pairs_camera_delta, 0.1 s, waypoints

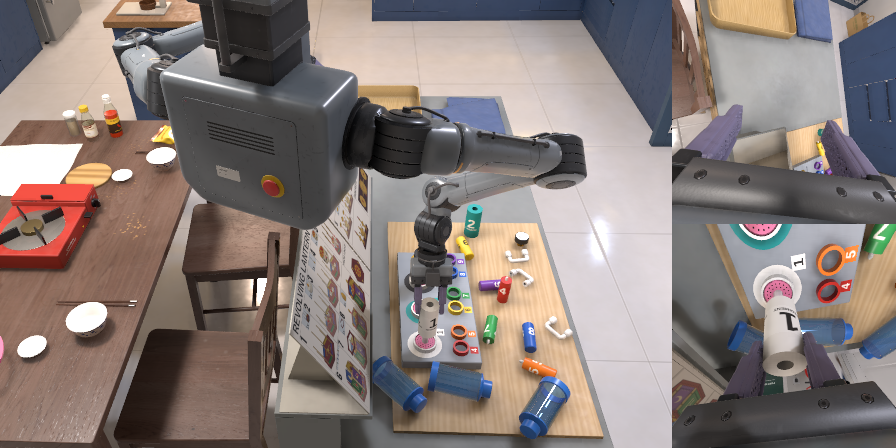R 226 202 1479, 1 94 35, 100 0 -5, 45. L -75 -423 1796, 56 34 76, 82 -12 -56, 94. Base. Camera 1304, -2 -76 -65

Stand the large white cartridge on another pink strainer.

R: position x=-1 y=+1 z=+5 rotation rx=+0.0 ry=+0.1 rz=+0.0 grip=-6 | L: position x=+0 y=+0 z=+0 | base forward=+0 left=+0 turn_left=+0.0
